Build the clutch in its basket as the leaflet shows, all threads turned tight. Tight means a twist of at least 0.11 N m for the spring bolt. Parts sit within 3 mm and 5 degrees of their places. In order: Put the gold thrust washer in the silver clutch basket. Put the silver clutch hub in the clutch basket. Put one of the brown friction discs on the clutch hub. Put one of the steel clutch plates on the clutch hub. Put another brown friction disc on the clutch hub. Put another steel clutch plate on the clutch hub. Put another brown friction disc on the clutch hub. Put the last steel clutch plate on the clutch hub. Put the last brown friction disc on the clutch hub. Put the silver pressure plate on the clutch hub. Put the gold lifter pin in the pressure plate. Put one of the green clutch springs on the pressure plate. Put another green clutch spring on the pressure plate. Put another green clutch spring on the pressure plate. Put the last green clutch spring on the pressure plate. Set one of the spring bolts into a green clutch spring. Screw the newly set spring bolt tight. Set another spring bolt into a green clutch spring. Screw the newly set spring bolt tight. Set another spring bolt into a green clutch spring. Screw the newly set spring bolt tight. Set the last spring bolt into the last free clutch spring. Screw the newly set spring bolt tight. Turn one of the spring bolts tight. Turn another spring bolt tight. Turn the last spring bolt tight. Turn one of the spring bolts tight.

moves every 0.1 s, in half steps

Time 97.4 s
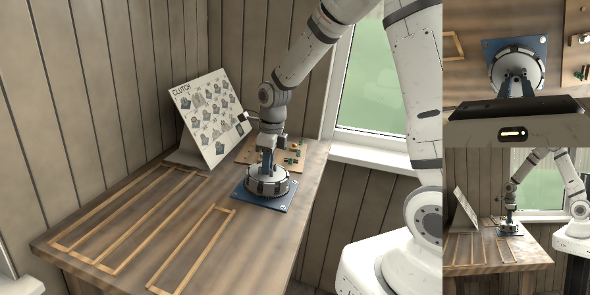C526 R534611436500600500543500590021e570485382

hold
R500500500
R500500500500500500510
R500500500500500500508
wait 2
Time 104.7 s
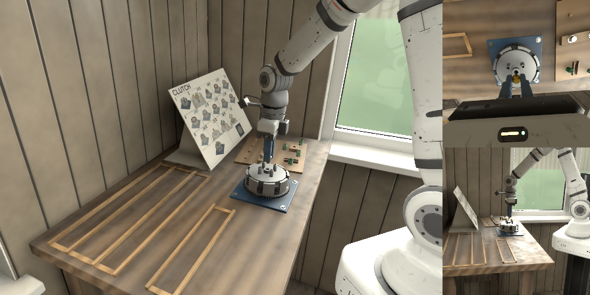C526 R534601436500600500542500591017e573482376

R500500500
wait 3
R500516500
R500534500
R500542500
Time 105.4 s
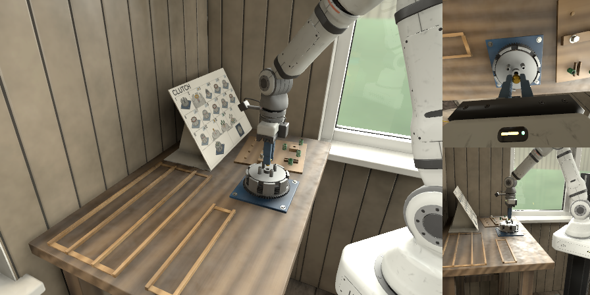C526 R534604436500600500542500591017e572482378

R500536498
R500520498
hold
hold
R500500500500502500510
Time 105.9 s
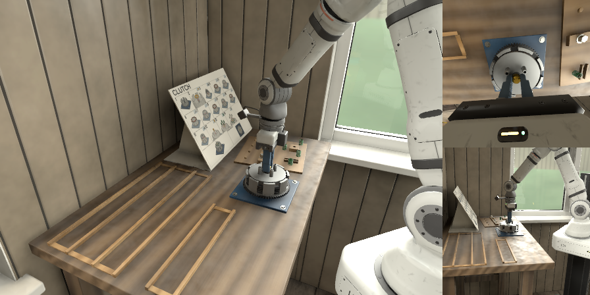C526 R534609436500600500542500591017e571484380

R500500500500502500507
R500500500500500500500
hold
hold
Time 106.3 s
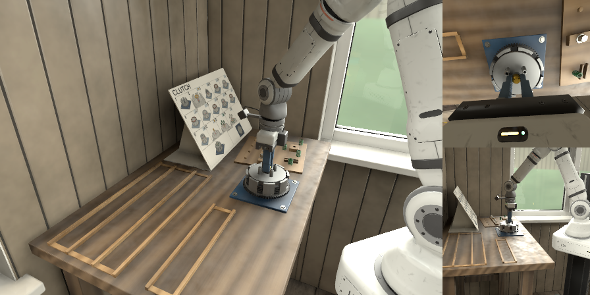C526 R534609436500600500543500590019e571484380

hold
hold
hold
R502474502
R506450509
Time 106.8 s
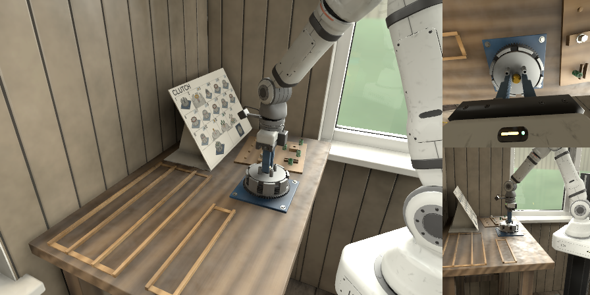C526 R534608436500600500543500590024e571483380

R526450535
R547472564500500500503
R561498585
R564512590
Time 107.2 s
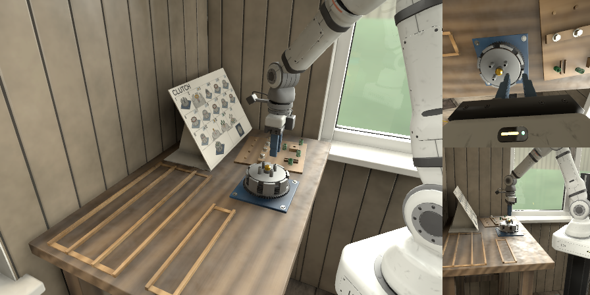C526 R542601447500600500543501590027e575483382

R566518590
R566522592
R563530587
R556540580
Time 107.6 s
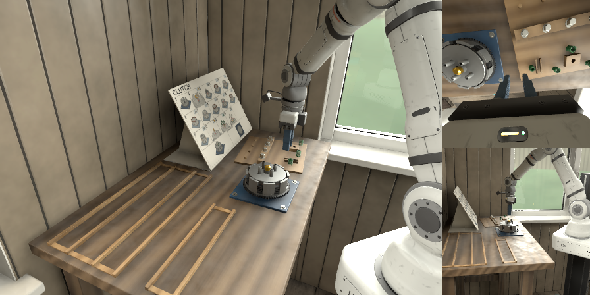C526 R555606466500600499543501590027e578490395

R539554554
R519562528
R505546507
R500522500
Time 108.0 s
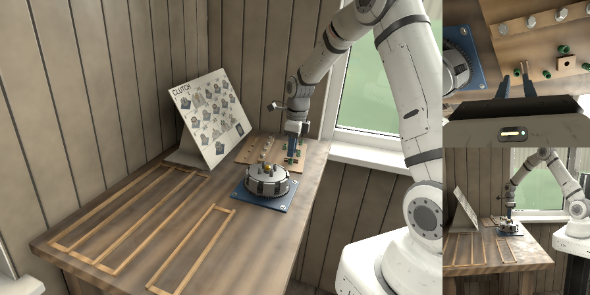C526 R561617473500600499543501590027e579496405

hold
hold
R500500500
hold
hold
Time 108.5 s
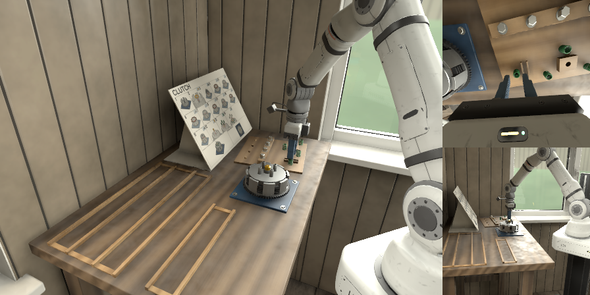C526 R561617473500600500543500590027e579497405

R500512502
R498524502
R498530502
R500526500
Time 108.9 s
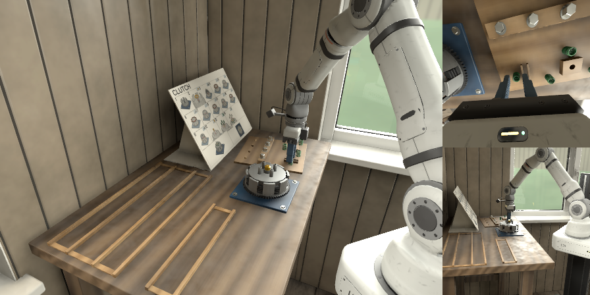C526 R560622473500600500543500590027e578498407

hold
R500504500
hold
R500500500500500500473
hold
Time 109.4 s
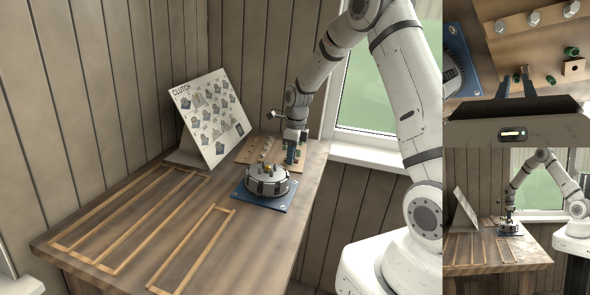C526 R561623473500600500543500590025e578499408

hold
hold
hold
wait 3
R498474500
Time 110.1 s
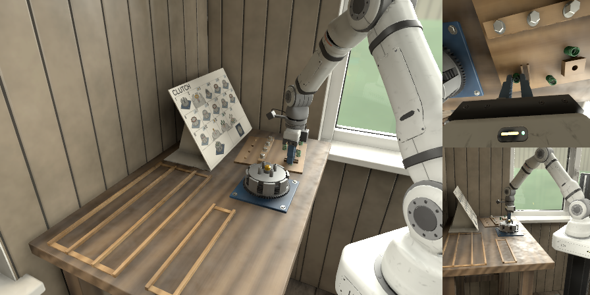C526 R561623473500600500543500590016e578499408

R495448495500498500500
R482428478500492500500
R467426457500484500500
R448434439500476500500
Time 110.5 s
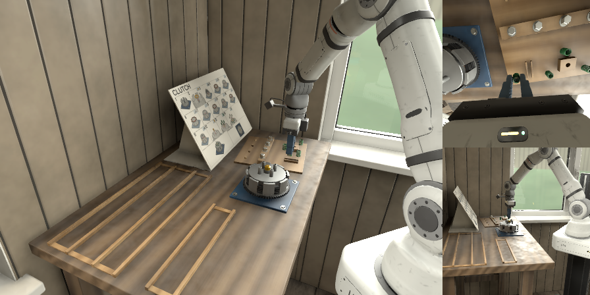C526 R557611469500600500538500593016e578493399

R440446428500472500500
R435456423500470500500
R435458423500470500500
R435456423498470500500
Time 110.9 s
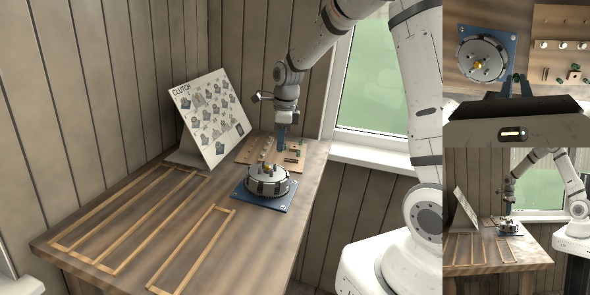C526 R546602456500600501521499598016e576485385

R435456423498470500500
R435460423498470500500
R439472425500472500500
R456506445500480502500
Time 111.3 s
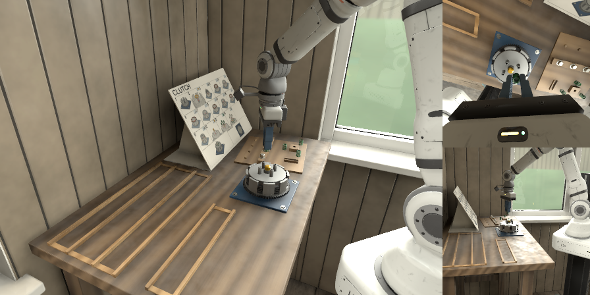C526 R532593438501600501497499600016e574480374

R473536468500488502500
R490538488
R496520497
R500506500500500500500
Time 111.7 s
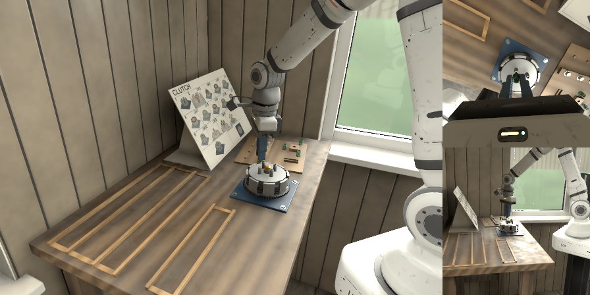C526 R528598434500600500492500600016e572481374

hold
hold
hold
hold
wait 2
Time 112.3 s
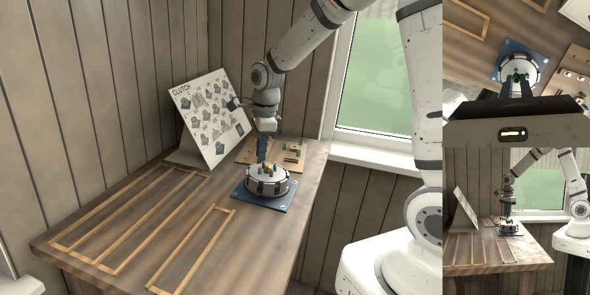C526 R528599434500600500492500600016e572481375

R500512498
R500524498
R500530500
R498526500
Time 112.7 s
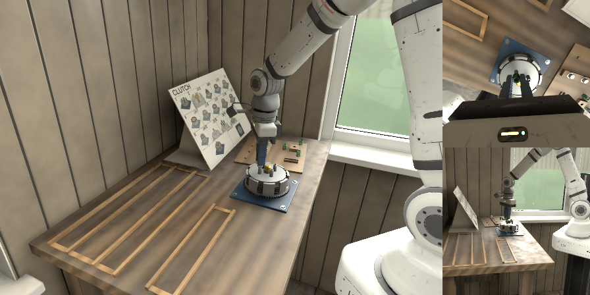C526 R528603434500600500492500600016e570482376

R500524500
R500522500
R500514500
hold
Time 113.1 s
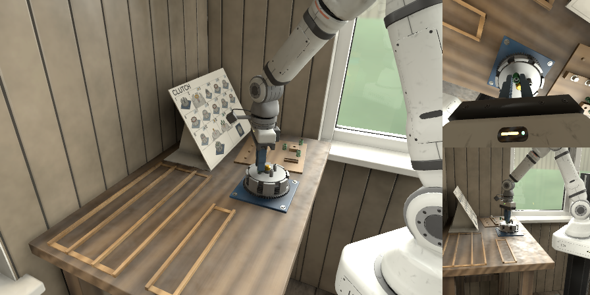C526 R528607434500600500492500600016e569484379

hold
hold
R500506500
R500510500
R500510500
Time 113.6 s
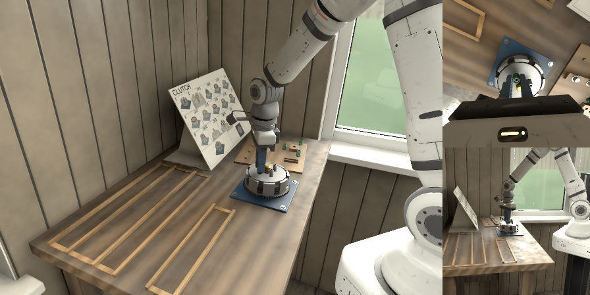C526 R528608434500600500492500600016e568484379

R500504500500500500510
R500500500500500500507
R500500500
hold
hold
R500500500
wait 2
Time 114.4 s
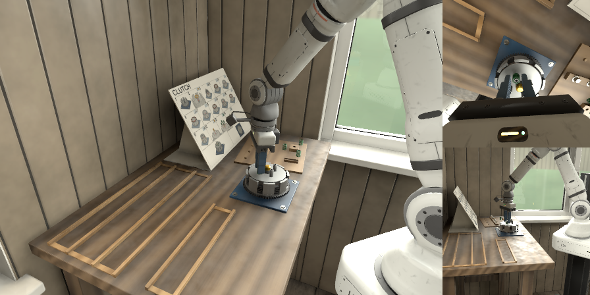C526 R528609434500600500492500600023e568484380

R502476502
R507452507500504500500
R521448526500514500500
R539464550500526500500
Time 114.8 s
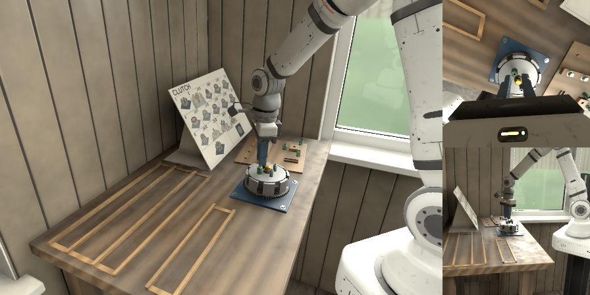C526 R529602435500600500494500600023e571482377

R550488567498534500500
R554502569500536500503
R552510567500536500500
R552510567500536500500
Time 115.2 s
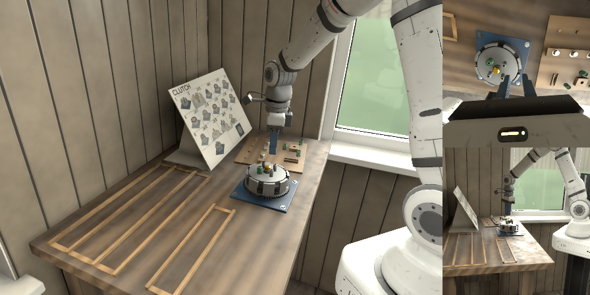C526 R539600448500600500517500599026e574484384

R554510569500536500500
R554510569500536498500
R554510569502538498500
R552510569502538500500
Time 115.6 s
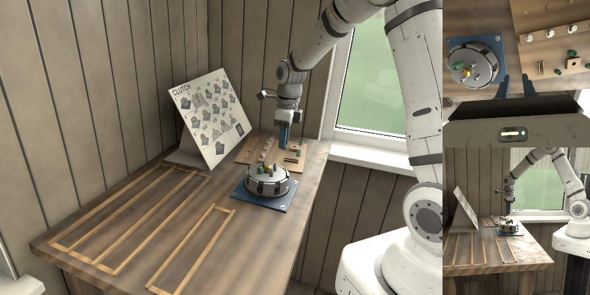C526 R551603464500600500545500589026e577489393

R554510569500536500500
R554510569500536500500
R552510569500536500500
R552512567502536500503
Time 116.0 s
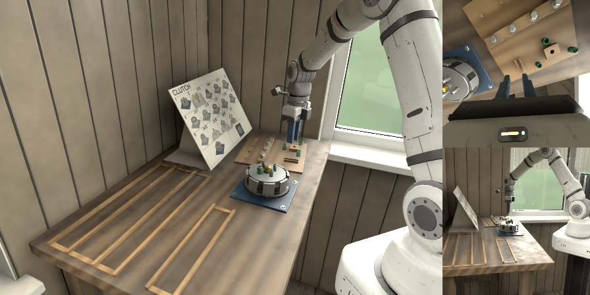C526 R561605476500600499564501577026e581494402

R552520567502536498500
R549532562500532498500
R535550543500522500500
R518558522500512500500
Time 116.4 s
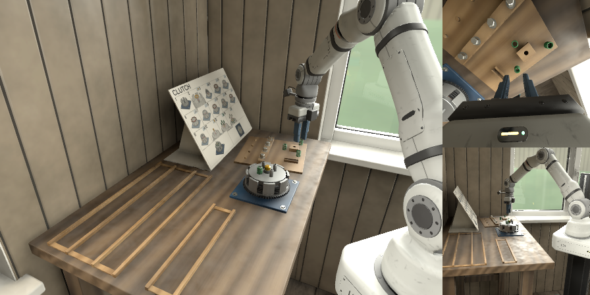C526 R572611490500600499581500559029e584502412

R505542507
R500520502
hold
hold
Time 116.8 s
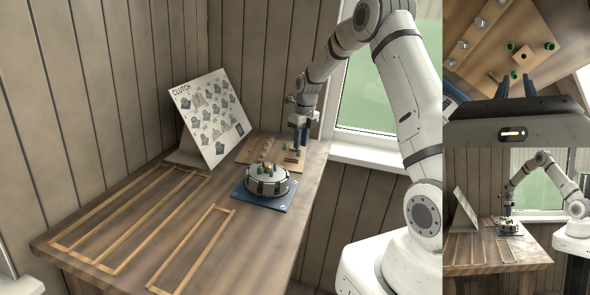C526 R572617491500600499582500557029e584505415

hold
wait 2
R497512495
R493524493
R493530493
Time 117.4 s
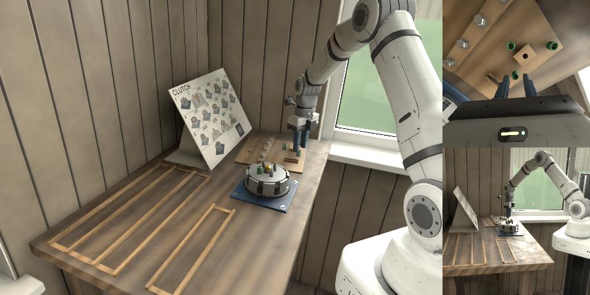C526 R572619490500600500582500557029e584506416

R499526496
R500516498
hold
hold
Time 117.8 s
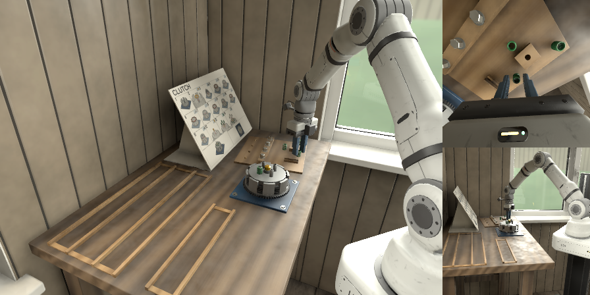C526 R571623490500600500582500557029e583507417

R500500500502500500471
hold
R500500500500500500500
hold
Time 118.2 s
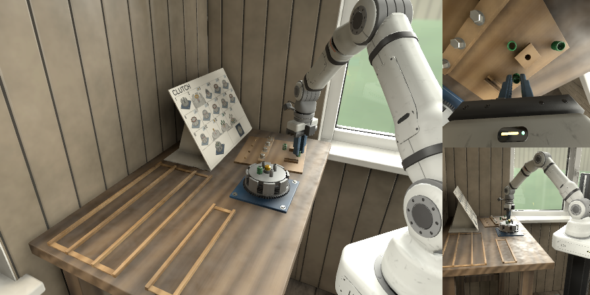C526 R571623490500600500582500557017e584507417

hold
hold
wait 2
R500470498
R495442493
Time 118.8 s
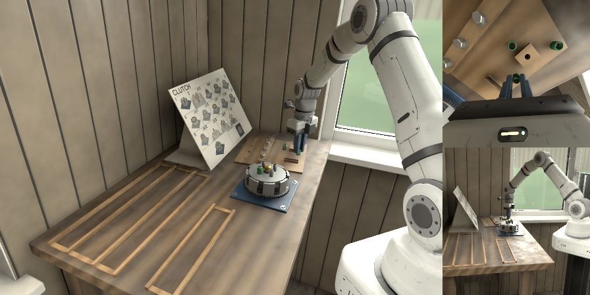C526 R571620490500600500582500557016e584506416

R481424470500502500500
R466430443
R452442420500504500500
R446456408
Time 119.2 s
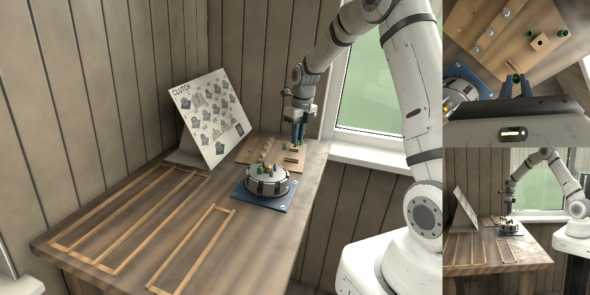C526 R564606477500600501583499555016e582495404

R441464403500504500500
R441464403498504500500
R441464401498504502500
R443464404498504502500
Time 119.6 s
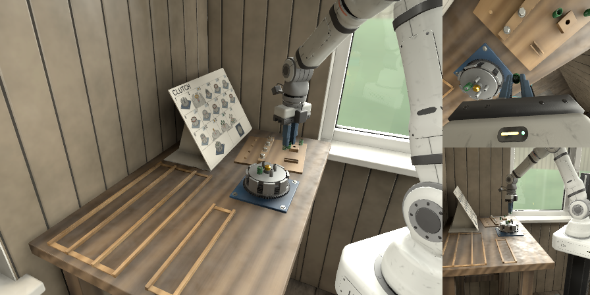C526 R554600460500600501584499554016e579486388

R443466404
R443464404500504500500
R441468403500504500500
R444476408500504502500
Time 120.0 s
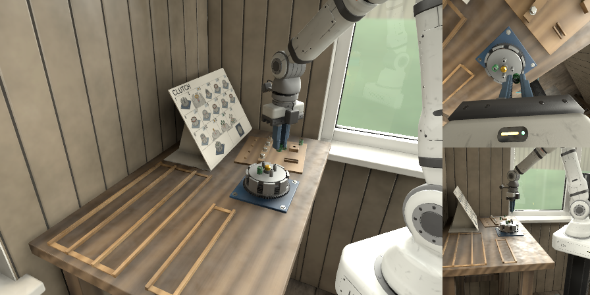C526 R541592438500600501586499551016e579479373

R458510431498504502500
R475540461
R488542486
R496522497
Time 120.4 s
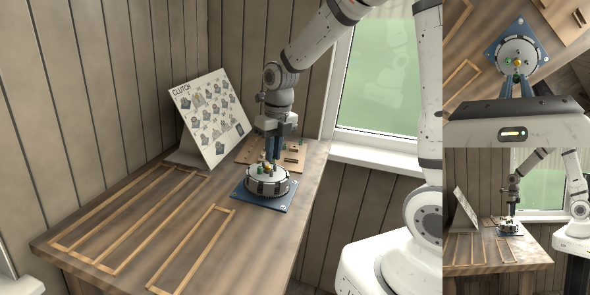C526 R536598430500600500587500550016e577479370

R500506498
hold
hold
hold
hold
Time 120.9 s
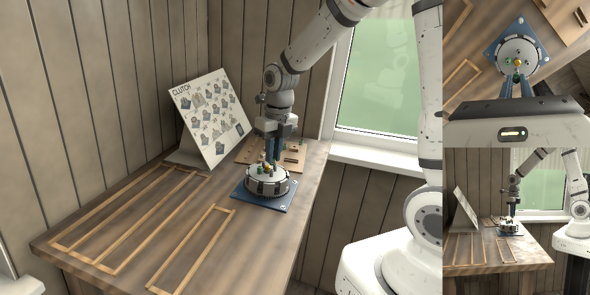C526 R536599430500600500587500550016e576479370

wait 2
R502512502
R502524502
R502530502
R500528500
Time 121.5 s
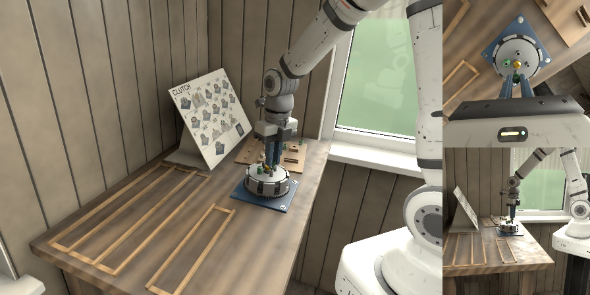C526 R536602430500600500587500550016e575480373

R500526500
R498522500
R500514500
hold
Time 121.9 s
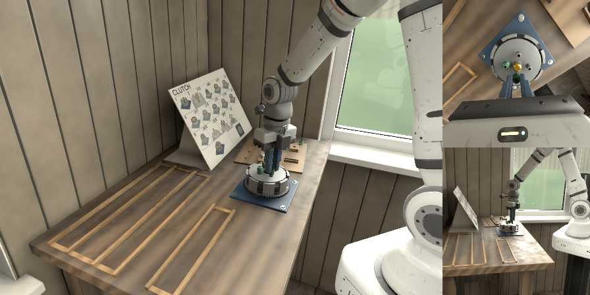C526 R536607430500600500587500550016e573481375

hold
hold
R500504500
R500508500
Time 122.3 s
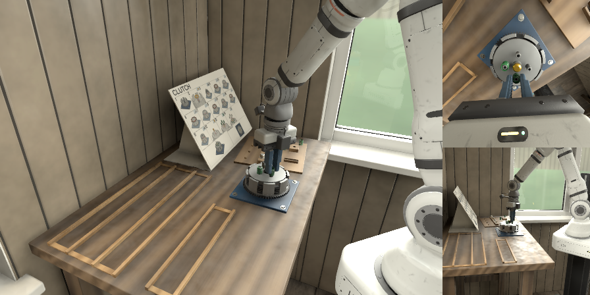C526 R537608430500600500587500550016e573481376

R500510500
R500506500500500500510
R500502500500500500507
hold
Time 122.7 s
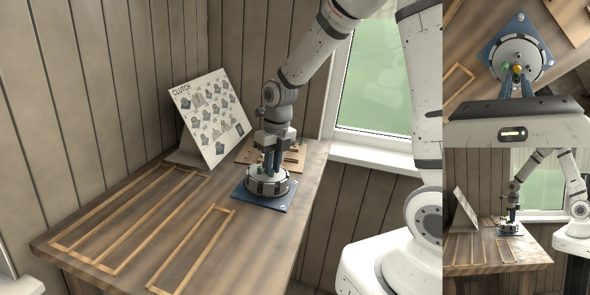C526 R537609430500600500587500550023e573482377

hold
hold
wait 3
R500474502
R502450509500498500500
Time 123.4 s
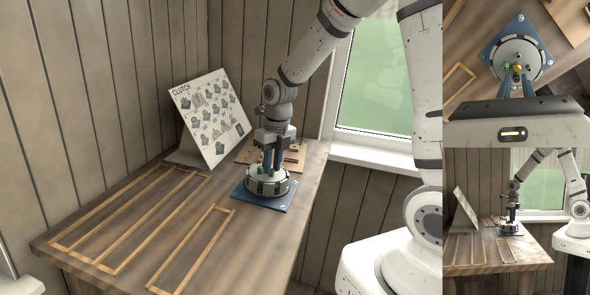C526 R536606431500600500587500550023e573482376

R515448539500490500500
R527466572500482500500
R532488598500478500500
R536502602500476498503
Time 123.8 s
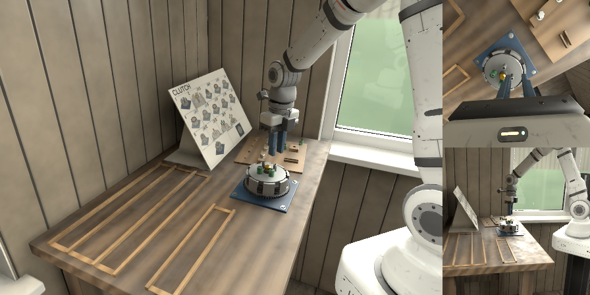C526 R541600443499600500581501558023e576482379

R538510603500476498500
R537512605500476500500
R537512605502474500500
R537512605502474498500
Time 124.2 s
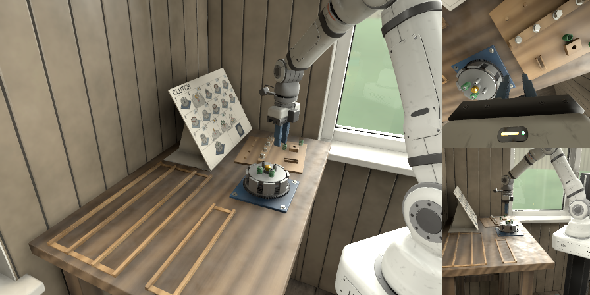C526 R549602467500600500568500573026e576489393

R537512605502476498500
R537512605500476500500
R537510605500476500500
R536512602502476500503
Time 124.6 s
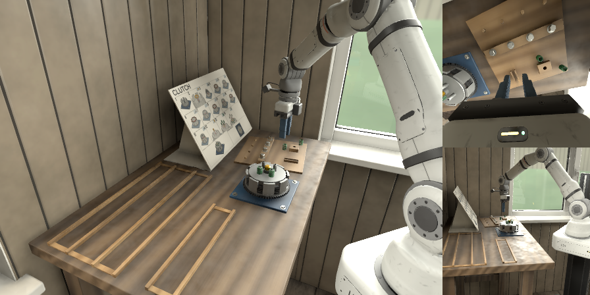C526 R557604488500600499554501584026e578499408

R534520600502476500500
R532532591502478500500
R523550563500486498500
R511560530502494498500
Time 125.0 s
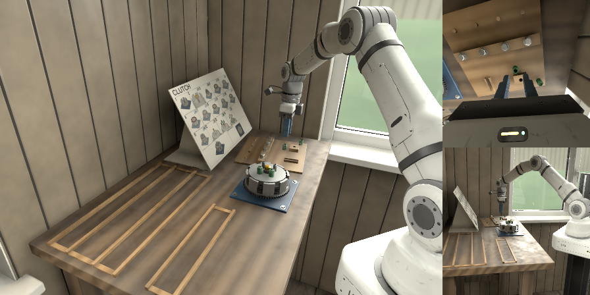C526 R562613504500600499543501590029e579512421

R500544508
R500520502
R500504500500500500500
hold
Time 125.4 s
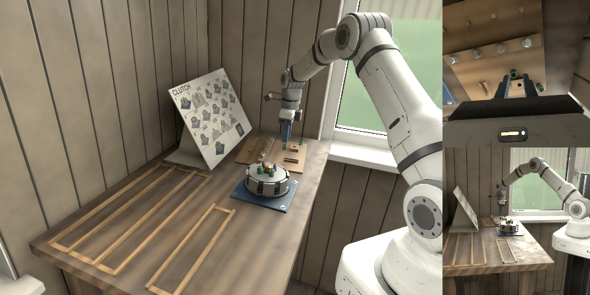C526 R562617505500600500543500590029e579515423

hold
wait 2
R495514493
R492526488
R494532491
